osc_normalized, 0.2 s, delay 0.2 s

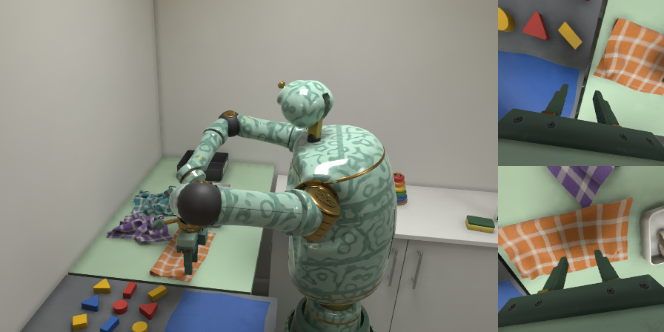R 481 -23 56, 0 0 -100, -4 -100 0, 50. L 425 184 93, 1 -1 -100, 1 -100 1, 47. Base. Camera 128 1188 857, 13 -91 -40, -99 -15 3

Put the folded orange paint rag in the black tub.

[0.017, 0.057, -0.087, 0.000, 0.000, 0.000, 0.09, -0.033, 0.090, 0.062, 0.000, 0.000, 0.000, 0.14, 0.000, 0.000, 0.000]
